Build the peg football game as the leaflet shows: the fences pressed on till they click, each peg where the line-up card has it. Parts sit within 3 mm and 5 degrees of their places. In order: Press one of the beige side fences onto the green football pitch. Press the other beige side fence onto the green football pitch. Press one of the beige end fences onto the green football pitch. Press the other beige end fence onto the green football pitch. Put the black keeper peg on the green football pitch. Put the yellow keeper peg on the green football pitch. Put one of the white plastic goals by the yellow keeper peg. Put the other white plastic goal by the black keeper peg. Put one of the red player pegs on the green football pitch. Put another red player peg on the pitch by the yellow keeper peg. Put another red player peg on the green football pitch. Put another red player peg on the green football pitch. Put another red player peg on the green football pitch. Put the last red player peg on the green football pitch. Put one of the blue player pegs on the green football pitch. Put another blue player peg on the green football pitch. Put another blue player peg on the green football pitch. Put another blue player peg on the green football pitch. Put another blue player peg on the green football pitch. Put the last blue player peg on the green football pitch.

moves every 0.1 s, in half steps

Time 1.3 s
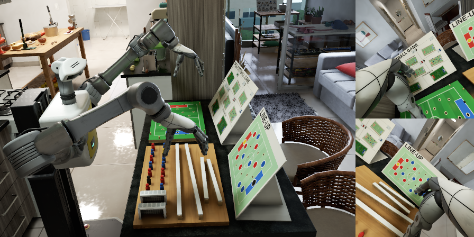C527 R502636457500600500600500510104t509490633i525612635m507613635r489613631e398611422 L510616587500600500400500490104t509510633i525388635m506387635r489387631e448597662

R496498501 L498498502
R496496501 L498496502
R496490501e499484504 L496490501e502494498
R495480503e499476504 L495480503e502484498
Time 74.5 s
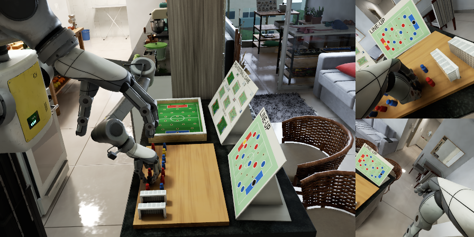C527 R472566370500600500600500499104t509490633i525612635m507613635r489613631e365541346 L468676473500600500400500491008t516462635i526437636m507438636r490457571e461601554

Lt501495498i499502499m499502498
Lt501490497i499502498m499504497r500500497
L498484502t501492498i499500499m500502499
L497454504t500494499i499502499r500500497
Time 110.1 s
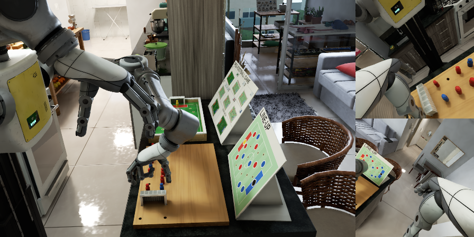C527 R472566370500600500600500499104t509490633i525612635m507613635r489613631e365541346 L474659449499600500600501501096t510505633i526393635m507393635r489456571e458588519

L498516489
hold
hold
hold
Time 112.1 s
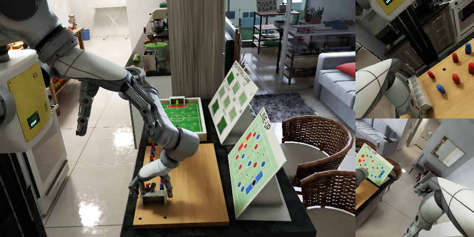C527 R472566370500600500600500499104t509490633i525612635m507613635r489613631e365541346 L474672448500600500600500499096t510505633i526393635m507393635r489456571e455597514

hold
hold
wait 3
L497496505
hold
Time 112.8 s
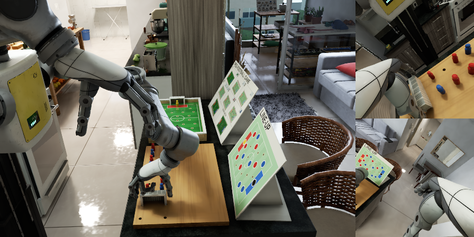C527 R472566370500600500600500499104t509490633i525612635m507613635r489613631e365541346 L475671448500600500600500499096t510505633i526393635m507393635r489456571e455597514

hold
hold
Lt502489500i499508500m500509500
hold
Li499507500
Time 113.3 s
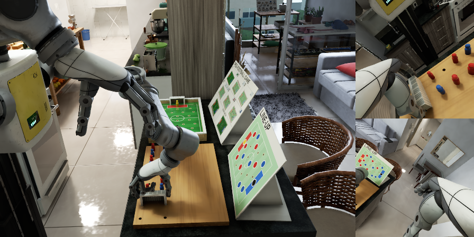C527 R472566370500600500600500499104t509490633i525612635m507613635r489613631e365541346 L475671448500600500600500499083t511498633i525399635m507399635r489456571e455597514

Lt501495500i500505500m499506500
Lt501492501i499508501m499509500
Lt501490501i499510501m499512500
Lt502487502i499511501m499513500
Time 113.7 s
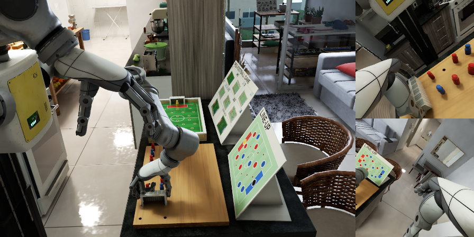C527 R472566370500600500600500499104t509490633i525612635m507613635r489613631e365541346 L474671448500600500600500499081t511499633i525402635m506401635r489456571e455597514

Lt503482502i500511501m499513500
Lt504478501m500512499
hold
hold
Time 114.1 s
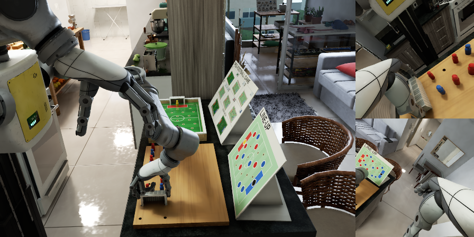C527 R472566370500600500600500499104t509490633i525612635m507613635r489613631e365541346 L474671448500600500600500499080t510499634i525402636m506402636r489456571e455597514

L497468504e503480496
L497438505500498498500e509456508
L500426518500488498500
L502428531500478500500
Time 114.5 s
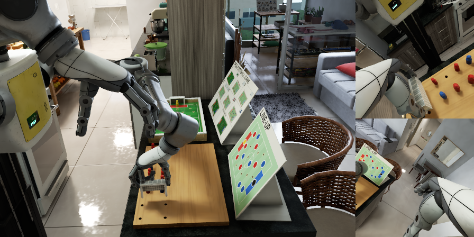C527 R472566370500600500600500499104t509490633i525612635m507613635r489613631e365541346 L475659450501600500600499505080t510499634i525402636m506402636r489456571e458590519

L504444542500470502500
L507464546500464502500
L506480548500464502500e513484574
L506484548500464502500e510482571
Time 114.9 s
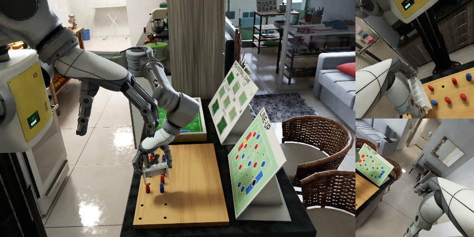C527 R472566371500600500600500499104t509490633i525612635m507613635r489613631e365541346 L477652460500600500595499531080t510499634i525402636m506402636r489456571e462584537

L505488546500464500500
L505490546500464500500
L505492546498464502500
L506492548498464502500
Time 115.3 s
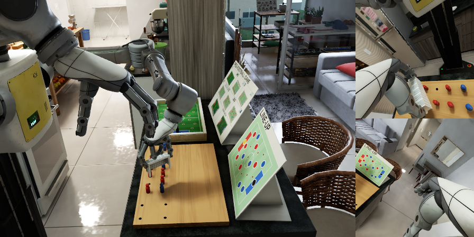C527 R472566370500600500600500499104t509490633i525612635m507613635r489613631e365541346 L478650469500600500583500556080t510499634i525402636m506402636r489456571e463580554

L506496548500464500500e493482564
L504498548500464500500
L505496546500464500500
L505496546500464500500
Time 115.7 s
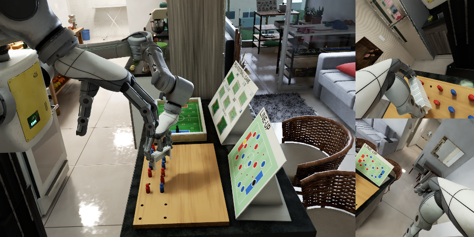C527 R472566370500600500600500499104t509490633i525612635m507613635r489613631e365541345 L480650479500600501564499577080t510499634i525402636m507402636r489456571e460576569

L507498546498466500500
L507498546498466500500e483484554
L507498546500464500500e482476547
L505498546500464500500e480478547
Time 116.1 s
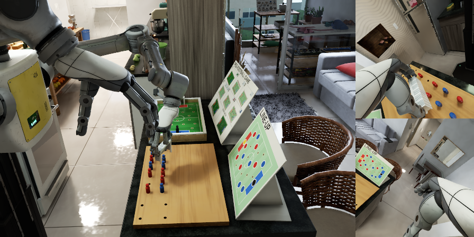C527 R472566370500600500600500499104t509490633i525612635m507613635r489613631e365541346 L482650489500600500540500591080t510499634i525403636m507402636r489456571e456572582

L505496546500464500500e478478546
L505498546500464500500e477474542
L507498546500464500500
L507498546500466500500
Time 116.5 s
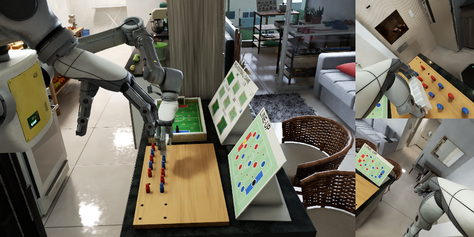C527 R472566370500600500600500499104t509490633i525612635m507613635r489613631e365541346 L484650499500600501514499599080t510499634i525403636m507402636r489456571e450565592

L505498546500466500500
L505498546500464498500
L505498546500464498500e475458521
L505498546500464500500e476458517
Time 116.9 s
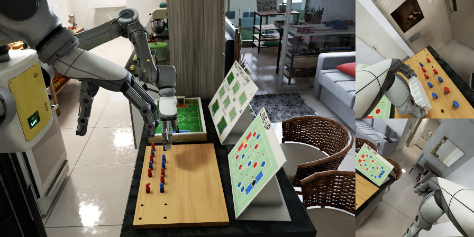C527 R472566370500600500600500499104t509490633i525612635m507613635r489613631e365541346 L486650509500600501486499599080t510499634i525403636m507402636r489456571e445557598

L507498546500464500500
L507498546500464498500
L503498546500464498500
L503500546498464500500
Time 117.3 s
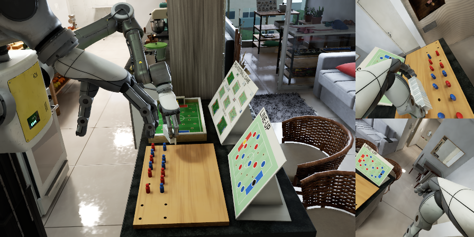C527 R472566370500600500600500499104t509490633i525612635m507613635r489613631e365541346 L487650518500600501460499592080t510499634i525403636m507402636r489456571e439553604

L504500548498464500500
L506500548500464500500
L505500546500464500500
L505498544500464500500
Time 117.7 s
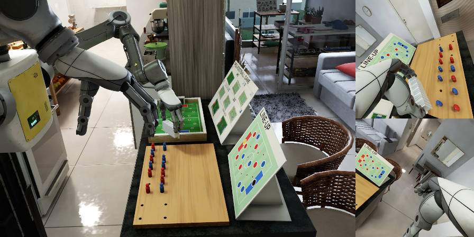C527 R472566371500600500600500499104t509490633i525612635m507613635r489613631e365541346 L489650529499600500436499577080t510499634i525403636m507402636r489456571e432561615

L507498544500464498500
L505500544500464498500
L505502546500464500500
L507502546500464500500e482510519
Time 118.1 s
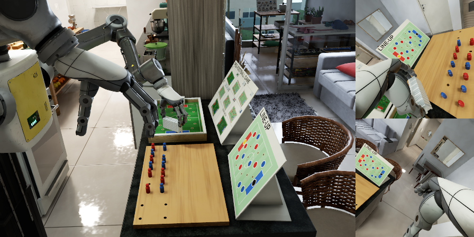C527 R472566370500600500600500499104t509490633i525612635m507613635r489613631e365541346 L491650538499600500417499556080t510499634i525403636m507402636r489456571e426567622

L507502544500464500500e485510515
L505504544500464500500e487512512
L505506544500464498500
L505508544500466498500
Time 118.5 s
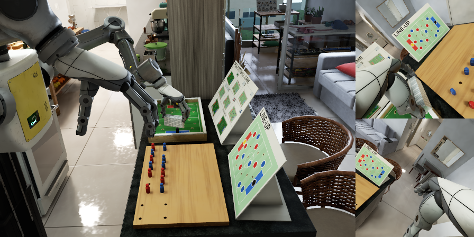C527 R472566370500600500600500499104t509490633i525612635m507613635r489613631e365541346 L492651548500600500405500531080t510499634i525403636m507402636r489456571e422569626

L505512546500466500500
L505516546502464500500
L506528542502466500500
L505538534500472500500
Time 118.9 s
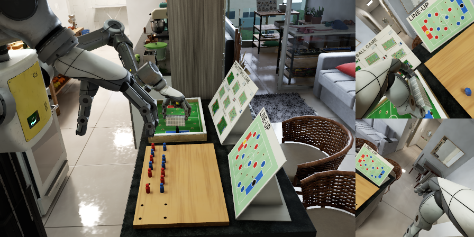C527 R472566370500600500600500499104t509490633i525612635m507613635r489613631e365541346 L494656557499600500400499506080t510499634i525403636m507402636r489456571e420573627

L502542521500484500500
L498538510502494498500e511520494
L497524504500498498500
hold
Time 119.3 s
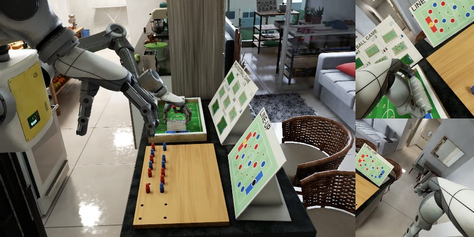C527 R472566371500600500600500499104t509490633i525612635m507613635r489613631e365541346 L495663559500600500400500500080t510499634i525403636m507402636r489456571e421577627

L496498499500500500500
hold
hold
L500500500500498500500
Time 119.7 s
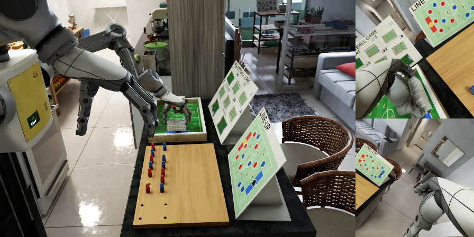C527 R472566370500600500600500499104t509490633i525612635m507613635r489613631e365541346 L494663559500600500400500500080t510499634i525403636m507402636r489456571e421577627

L502500498
L500500498500498500500
hold
L496506501
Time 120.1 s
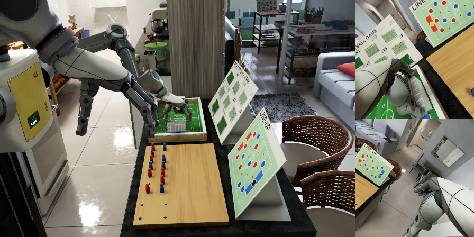C527 R472566370500600500600500499104t509490633i525612635m507613635r489613631e365541346 L495664558500600500400500499080t510499634i525403636m507402636r489456571e422578626

L496514501
L498520502
L498522502
L498522500
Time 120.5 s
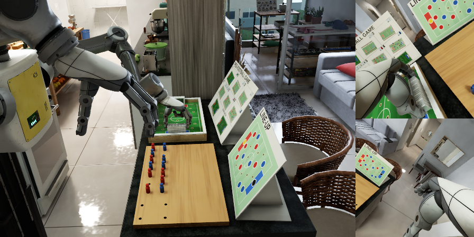C527 R472566370500600500600500499104t509490633i525612635m507613635r489613631e365541346 L495668558500600500400500499080t510499634i525403636m507402636r489456571e423581626

L498518500
L496514501
hold
hold
Lt503484501i500500499m500501500
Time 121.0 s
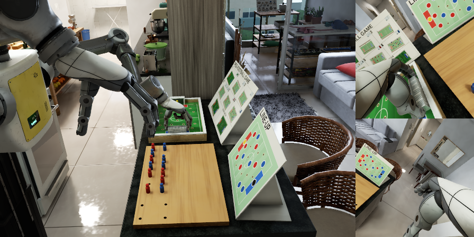C527 R472566370500600500600500499104t509490633i525612635m507613635r489613631e365541346 L495671558500600500400500499080t511499634i525402636m507402636r489456571e423583626

Lt501495501i500500499m500501500
L498498502t500501500i500501500m500501500
Lt500503500i500502501m500502500
Li500501501m500501500
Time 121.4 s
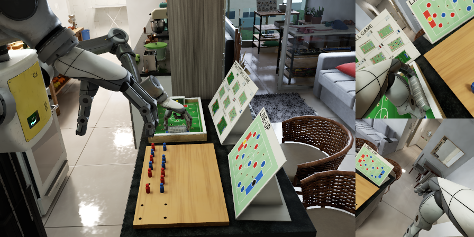C527 R472566370500600500600500499104t509490633i525612635m507613635r489613631e365541346 L495671558500600500400500499084t510500634i525400635m507400636r489456571e423583626

Lt500501500i500500501
Lt500502500i500497500m500498500
Lt499505500i500495500m500493500
Li500495500m500493500
